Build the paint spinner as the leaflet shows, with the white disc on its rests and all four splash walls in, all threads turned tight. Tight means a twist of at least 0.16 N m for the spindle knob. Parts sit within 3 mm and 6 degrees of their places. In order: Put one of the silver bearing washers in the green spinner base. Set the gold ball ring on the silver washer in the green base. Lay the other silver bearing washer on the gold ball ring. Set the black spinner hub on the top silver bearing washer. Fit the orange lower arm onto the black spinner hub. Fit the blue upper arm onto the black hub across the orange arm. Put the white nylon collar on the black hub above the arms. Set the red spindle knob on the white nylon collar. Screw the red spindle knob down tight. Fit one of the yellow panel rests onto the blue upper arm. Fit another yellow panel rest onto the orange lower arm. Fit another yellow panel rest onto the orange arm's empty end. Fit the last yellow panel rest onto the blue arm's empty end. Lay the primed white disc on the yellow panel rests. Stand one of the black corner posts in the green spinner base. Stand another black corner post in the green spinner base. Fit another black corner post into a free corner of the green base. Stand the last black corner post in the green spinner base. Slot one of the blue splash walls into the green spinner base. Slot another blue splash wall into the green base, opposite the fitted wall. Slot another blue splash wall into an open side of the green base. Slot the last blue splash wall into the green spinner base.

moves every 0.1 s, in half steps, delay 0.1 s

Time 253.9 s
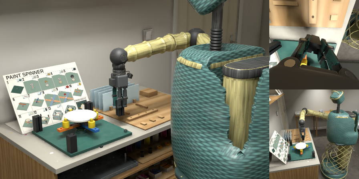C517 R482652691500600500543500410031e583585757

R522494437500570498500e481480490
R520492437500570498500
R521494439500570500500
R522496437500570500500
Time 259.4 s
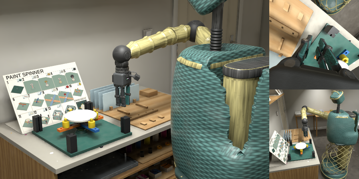C517 R485647686500600501453501411024e582575755

R480494619500440500500e540532517
R480492619500440502500e536526514
R480492617502438502500e528524511
R480492619502438502500
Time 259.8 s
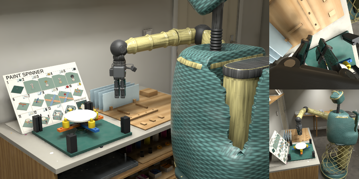C517 R481645712500600499497499400024e592581759

R478494620502440500500
R478496618502442500500
R479500609502442500500
R483504595500450502500
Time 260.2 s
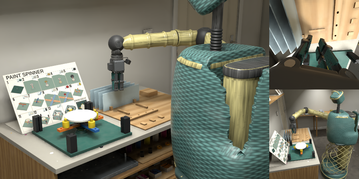C517 R477643737500600499541499409024e595585760

R485510576500460502500e494522503
R490516552502470502500
R493518527502480500500
R495510511502490500500
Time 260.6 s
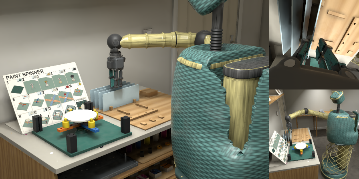C517 R474645754500600499567499426024e595589761

hold
hold
hold
hold
hold
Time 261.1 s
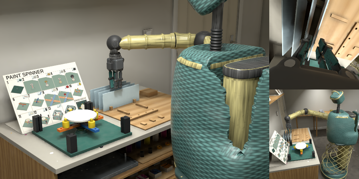C517 R474647756500600499570499429024e594589761

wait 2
R500512498498502498500
R502522498498502496500
R500530498
R500530500
